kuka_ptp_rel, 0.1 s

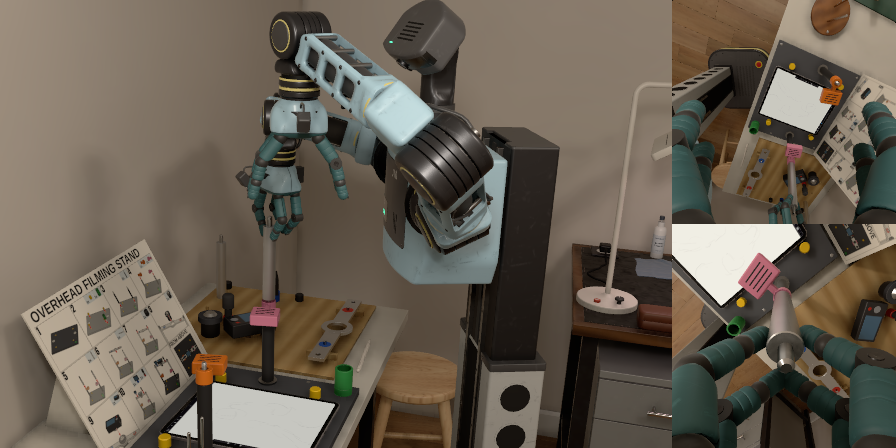R joints 100 43 -80 131 -75 98 -31, 323 -105 336, 2 -1 -100, 50 -86 2, 17, tips 18 -16 130, 19 17 131, -19 5 126, -19 -5 126. L joints 153 61 -107 115 -45 111 59, 312 236 512, 0 0 -100, 100 0 0, 112, tips 19 66 131, 19 -66 131, -19 -66 131, -19 66 131. Torso joints 739. Base. Camera 400 1413 820, -12 -95 -29, -99 11 4

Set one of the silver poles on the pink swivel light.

R: PTP_REL {A1 0.57, A2 -0.97, A3 -0.72, A4 -0.90, A5 0.65, A6 -0.30, A7 11.96}
R: GRIP(2.4)
